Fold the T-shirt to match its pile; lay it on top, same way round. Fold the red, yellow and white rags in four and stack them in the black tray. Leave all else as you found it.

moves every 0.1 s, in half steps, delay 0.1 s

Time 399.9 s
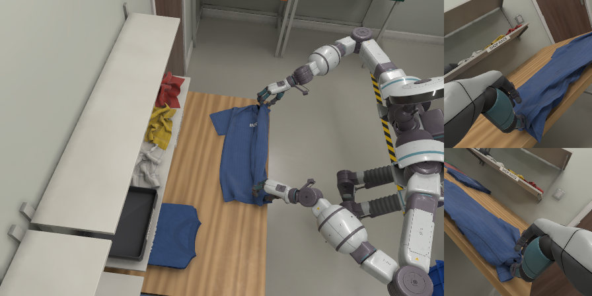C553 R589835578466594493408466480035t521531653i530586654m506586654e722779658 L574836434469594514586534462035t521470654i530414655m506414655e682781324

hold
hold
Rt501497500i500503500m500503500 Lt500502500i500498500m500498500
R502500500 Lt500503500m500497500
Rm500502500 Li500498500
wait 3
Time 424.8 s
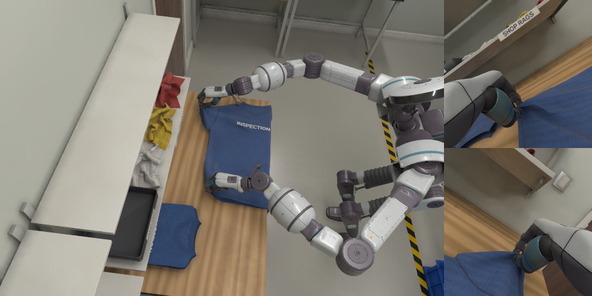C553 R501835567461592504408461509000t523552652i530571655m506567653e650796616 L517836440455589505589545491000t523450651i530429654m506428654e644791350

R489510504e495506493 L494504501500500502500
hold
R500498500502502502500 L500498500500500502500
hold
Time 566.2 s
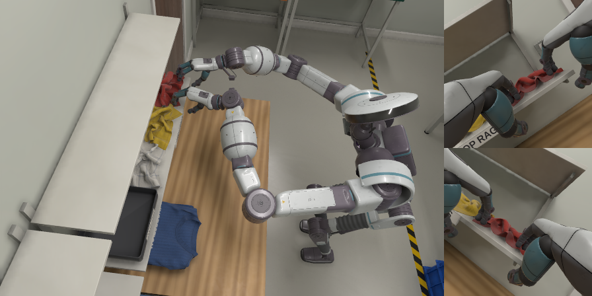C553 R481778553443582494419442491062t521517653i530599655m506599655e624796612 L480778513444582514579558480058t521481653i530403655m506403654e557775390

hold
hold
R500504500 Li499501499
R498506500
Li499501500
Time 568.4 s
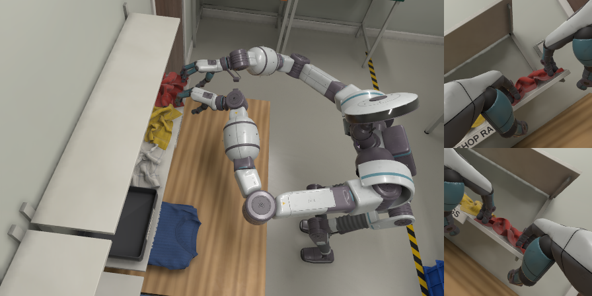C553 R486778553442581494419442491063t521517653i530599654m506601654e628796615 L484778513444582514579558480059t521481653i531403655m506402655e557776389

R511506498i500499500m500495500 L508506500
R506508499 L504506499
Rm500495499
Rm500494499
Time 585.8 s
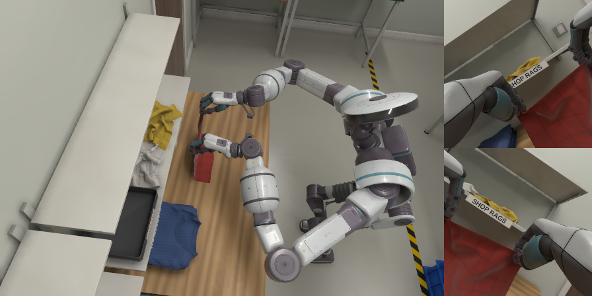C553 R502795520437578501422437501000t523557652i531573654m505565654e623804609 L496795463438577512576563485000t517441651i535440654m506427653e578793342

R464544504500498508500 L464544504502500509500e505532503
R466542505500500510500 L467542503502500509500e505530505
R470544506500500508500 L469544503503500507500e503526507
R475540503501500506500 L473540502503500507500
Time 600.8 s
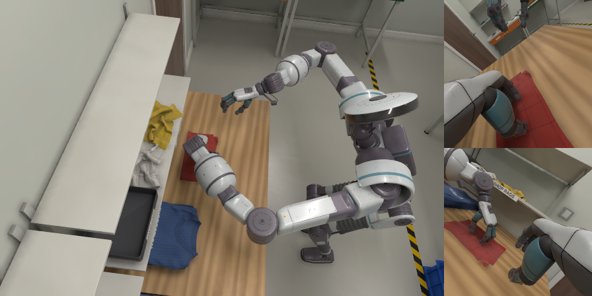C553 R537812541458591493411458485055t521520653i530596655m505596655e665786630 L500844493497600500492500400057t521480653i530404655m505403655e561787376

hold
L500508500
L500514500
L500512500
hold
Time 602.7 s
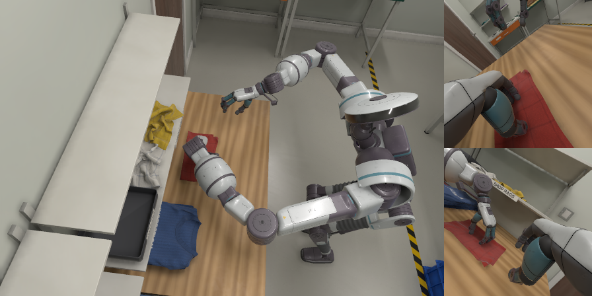C553 R537812541458591493411458485055t521520653i530596655m505596655e665786630 L500846493497600501492501400056t521480653i530404654m506404654e561788376

Lt501489499i500507500m500503500
Lt501488498i500508499m500505499
Lt501489498i500510499m500506499
Lt500493499m500505499
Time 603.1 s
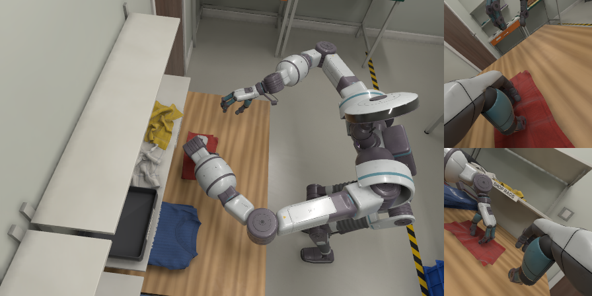C553 R537812541458591493411458485055t521520653i530596655m505596655e665786630 L501846493497600501492501400039t522468652i530410654m506408654e561789376

Lt500497500
Lm500503500
Lt499501500
Lt499500500i500503500m500502500
Lt500498500i500504500m500502500
Lt500496500i500505500m500502500
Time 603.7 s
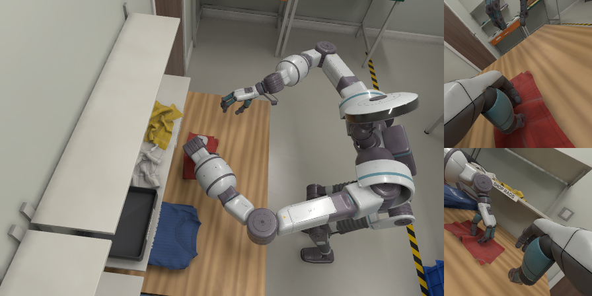C553 R537812541458591493411458485055t521520653i530596655m505596655e665786630 L501846493497600501492501400030t522465652i530415653m506413653e561789376

Lt501490498i500508499m500504500
Lt501487497i500510498m500506499
Lt501487497i500510498m500506499
Lt501490497i500508498m500505499
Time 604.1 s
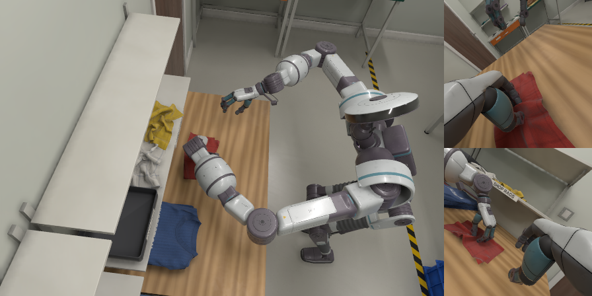C553 R537812541458591493411458485055t521520653i530596655m505596655e665786630 L501846493497600501492501400016t523456650i530422653m506418653e561789376

Lt500495499m500504500
Li500503500m500503500
Lm500502500
Lt500496500i500504500m500503500
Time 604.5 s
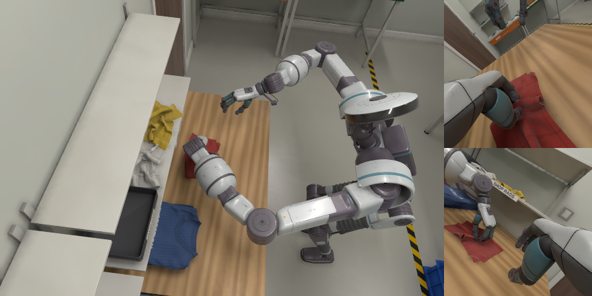C553 R537812541458591493411458485055t521520653i530596655m505596655e665786630 L500847493497600501492500400002t523448649i530429652m506424652e561789376

Lt500495499i500505499m500503500
Lt501492497i500507498m500504499
Lt500492497i500508498m500504499
Lt501491497i500509498
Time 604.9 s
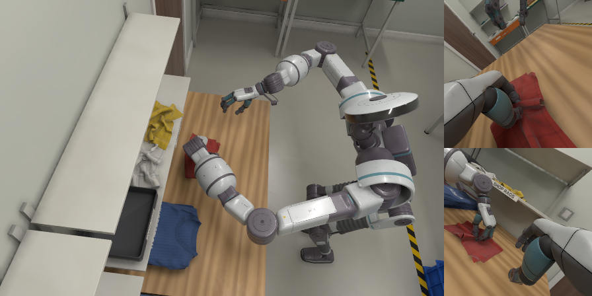C553 R537812541458591493411458485055t521520653i530596655m505596655e665786630 L500847493497600501492500400000t523448649i530429652m506427652e561788376

Lt501489496i500510497m500503499
Lt501487495i500511496m500503499
Lm500503499
Lt501486495
Lm500502500
Lm500502500
Li499512496
Lt501486495m500502499
Lm500502499
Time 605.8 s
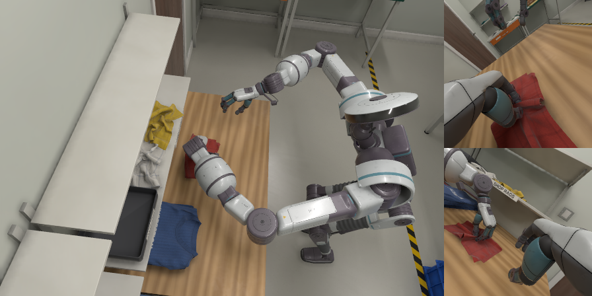C553 R537812541458591493411458485055t521520653i530596655m505596655e665786630 L500846493497600501492500400000t523448650i530429653m506431652e561788376

Li499513496
Lt501485494m500503499
hold
Li500513495
Lt501484494
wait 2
L500506500i499514495
L500502500
L500494500
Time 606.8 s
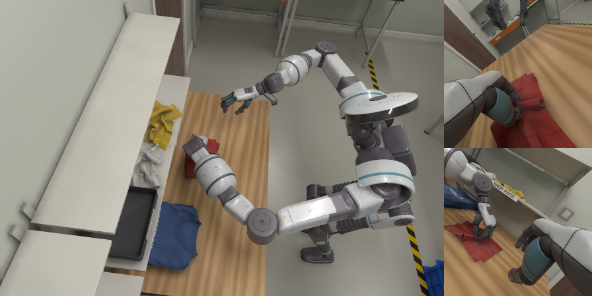C553 R537812541458591493411458485055t521520653i530596655m505596655e665786630 L501846493497600500492500400000t522448651i529430654m506433651e561788376

L500484498t502483494m501502500
L502474498
L504468499t502483493m500503499e499478494
L506464499t502483493i500516494
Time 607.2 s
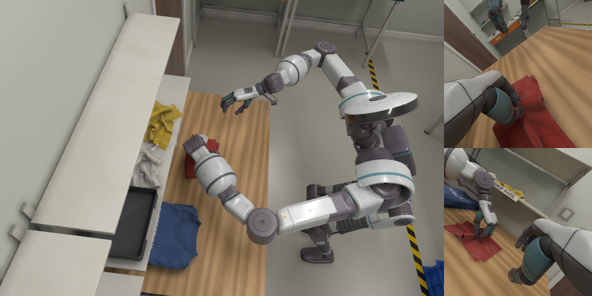C553 R537812541458591493411458485055t521520653i530596655m505596655e665786630 L501841493497600500492500400000t522448651i529429654m506433652e561785375

L508462500
L508464500
L509462498
L511460498t502482493
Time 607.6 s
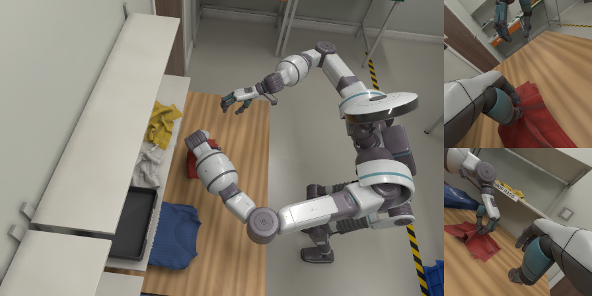C553 R537812541458591493411458485055t521520653i530596655m505596655e665786630 L503833493497600500492500400000t522448651i529429654m506434652e561782374

L513460497e500474490
L515458497500498500500
L519456496500496500500m501503499
L522456495500494500500
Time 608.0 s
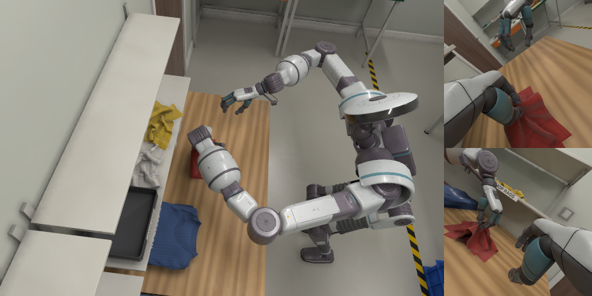C553 R537812541458591493411458485055t521520653i530596655m505596655e665786630 L505825492496600500493500400000t522448651i529429654m506434652e561778372

L522454493500494500500
L520452492500494498500m500503499
L520454492500492498500e506470481
L520456492500490500500e507468479
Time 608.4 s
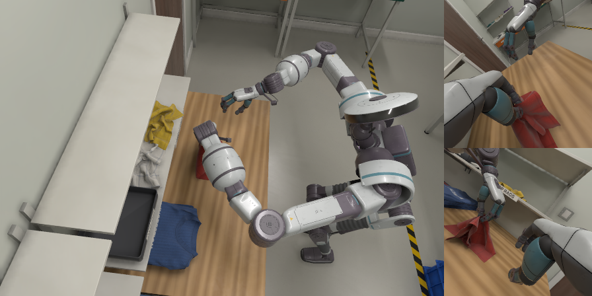C553 R537812541458591493411458485055t521520653i530596655m505596655e665786630 L511814491497600500499500400000t522448651i529429654m506434652e562771367

L518454492502488500500e510470476
L517456489504484499500
L513452487506482499500
L512460484506480499500
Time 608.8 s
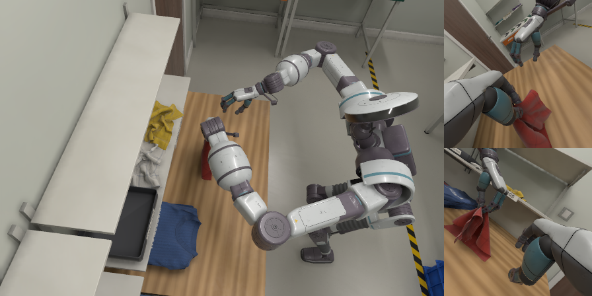C553 R537812541458591493411458485055t521520653i530596655m505596655e665786630 L514805489496600502509502400000t522448651i529429654m506434652e564766363

L511462488506480501500
L508470490504482501500
L508478494502488500500
L503488495502492500500
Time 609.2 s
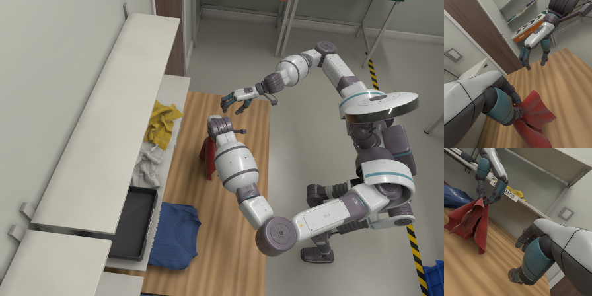C553 R537812541458591493411458485055t521520653i530596655m505596655e665786630 L516797486495600505523506403000t522448651i529429654m506434652e567762356

hold
hold
hold
hold
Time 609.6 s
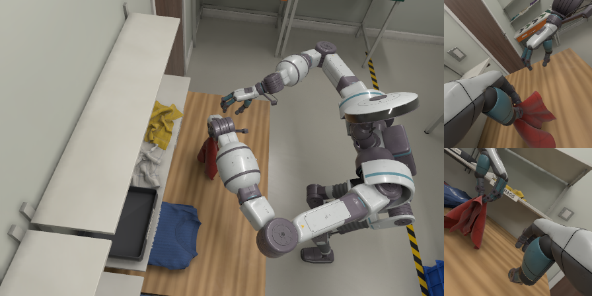C553 R537812541458591493411458485055t521520653i530596655m505596655e665786630 L516797486495600505525506403000t522448651i529429654m506434652e568762355

hold
hold
hold
hold
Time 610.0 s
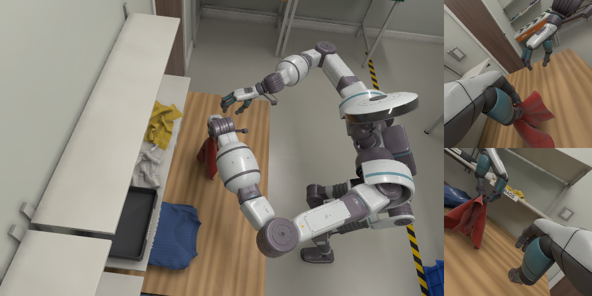C553 R537812541458591493411458485055t521520653i530596655m505596655e665786630 L516797486495600505525506403000t522448651i529429654m506434652e568762355

hold
hold
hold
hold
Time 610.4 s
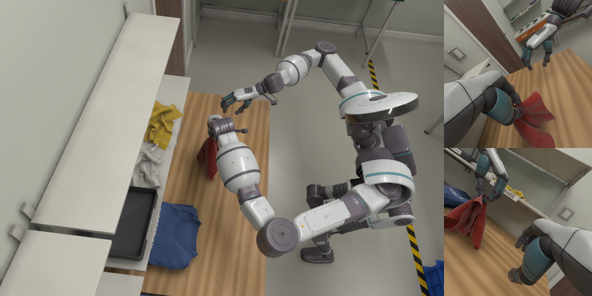C553 R537812541458591493411458485055t521520653i530596655m505596655e665786630 L516797486495600505525506403000t522448651i529429654m506434652e568762355

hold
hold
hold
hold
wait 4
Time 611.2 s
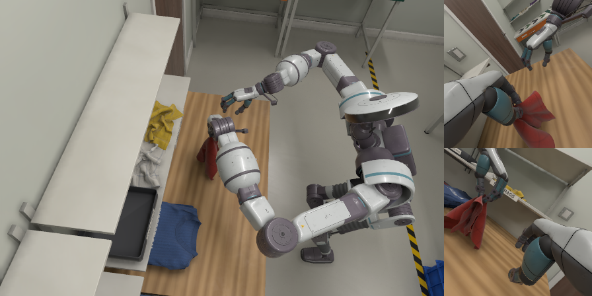C553 R537812541458591493411458485055t521520653i530596655m505596655e665786630 L516797486495600505525506403000t522448651i529429654m506434652e568762355

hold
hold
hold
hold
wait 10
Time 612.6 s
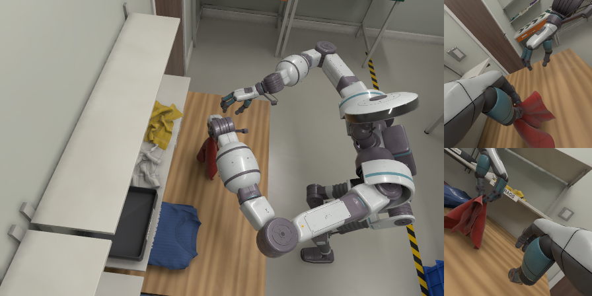C553 R537812541458591493411458485055t521520653i530596655m505596655e665786630 L516797486495600505525506403000t522448651i529429654m506434652e568762355

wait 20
L500500502500506500500e500494502
L501500504498514500500e496502507
L501502506496522499500
L501508506496528499500
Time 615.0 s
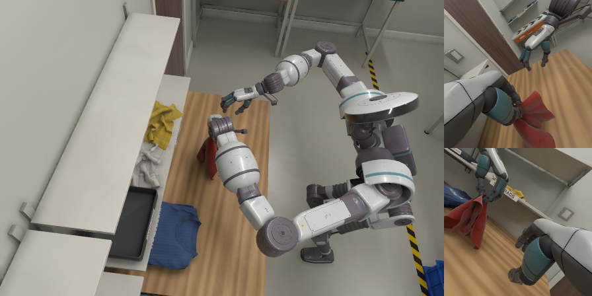C553 R537812541458591493411458485055t521520653i530596655m505596655e665786630 L517797486496600505518506402000t522448651i529429654m506434652e567762358

L500512508496534501500
L502516509494536501500e487510532
L502518509494536499500
L502520509496532499500
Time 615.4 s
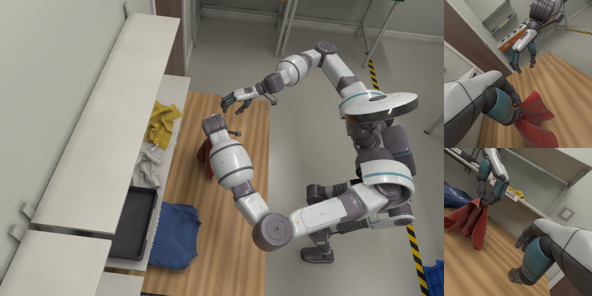C553 R537812541458591494411458485055t521520653i530596655m505596655e665786630 L517799488496600502493502400000t522448651i529429654m506434652e564766364

L500524508496528499500
L501526506496524499500
L501526506496520499500
L503528507498518500500
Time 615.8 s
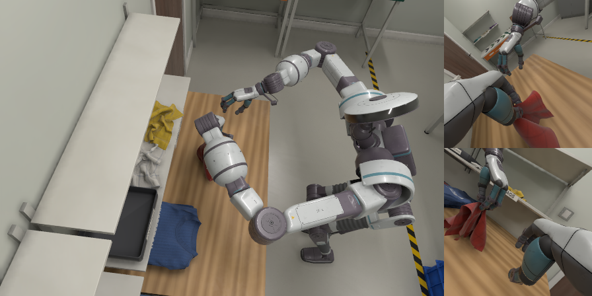C553 R537812541458591494411458485055t521520653i530596655m505596655e665786630 L517804489497600501474500403000t522448651i529429654m506434652e562769369

L501532506498514502500e494508517
L499536504498510502500
L501540504500508500500
L501548506500508500500
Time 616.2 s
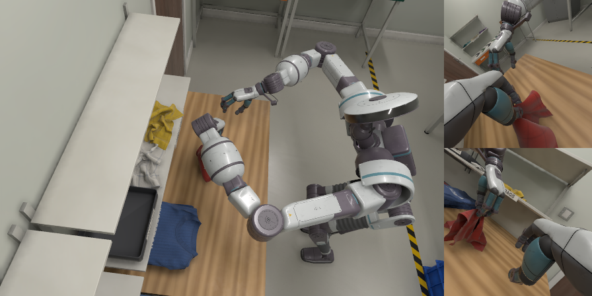C553 R537812541458591493411458485055t521520653i530596655m505596655e665786630 L517811491496600500464499407000t522448651i529429654m506434652e561772372

L499552504500506500500
L499554504500504500500e502524502
L500552502500504500500e502520502
L500548500
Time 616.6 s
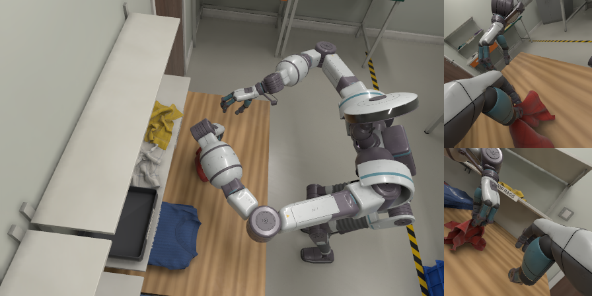C553 R537812541458591493411458485055t521520653i530596655m505596655e665786630 L517822492497600500459499409000t522448651i529429654m506434652e561778374

L500546500
L500544500
L500542500
L500542500
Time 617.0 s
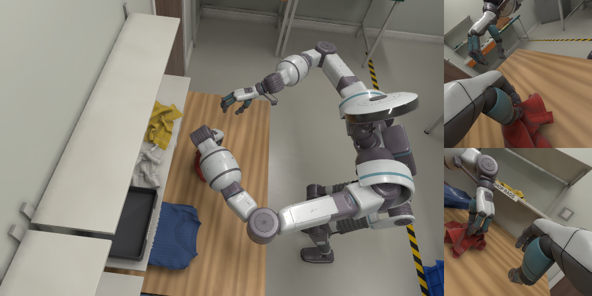C553 R537812541458591493411458485055t521520653i530596655m505596655e665786630 L517833492497600500458499409000t522448651i529429654m506434652e561784374

L500540500e502516498
L500532500e500508500
L500522500
L500516500
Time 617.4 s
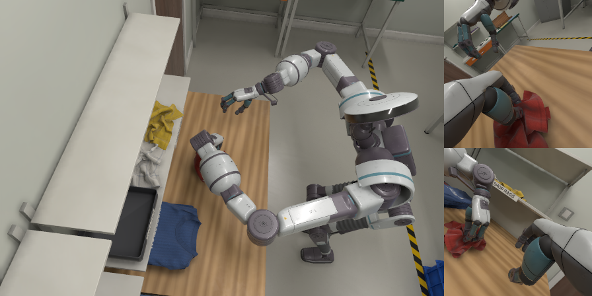C553 R537812541458591493411458485055t521520653i530596655m505596655e665786630 L517840492497600500458499409000t522448651i529429654m506434652e561787374

hold
hold
hold
hold
